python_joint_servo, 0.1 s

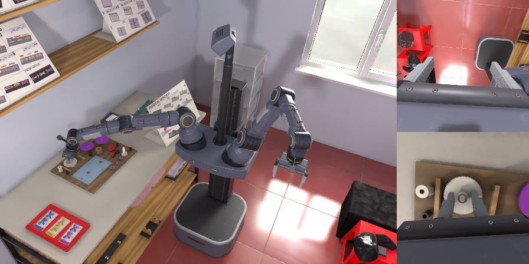R joints 42 72 -50 23 28 57 25, 472 -771 39, 6 -34 -94, -99 -17 0, 32. L joints 28 1 2 79 -18 91 -28, 342 463 407, 0 0 -100, 0 -100 0, 110. Torso joints 536. Base. Camera 1375 497 1441, -70 -32 -64, -45 89 4
right.servo_j([0.733, 1.262, -0.873, 0.401, 0.484, 0.991, 0.445])
right.gripper.move(0.032)
left.servo_j([0.489, 0.013, 0.039, 1.377, -0.314, 1.593, -0.482])
left.gripper.move(0.110)
torso.move(0.536)
base.move(0.000, 0.000, 0.000)

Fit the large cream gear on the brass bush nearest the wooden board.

right.gripper.move(0.009)
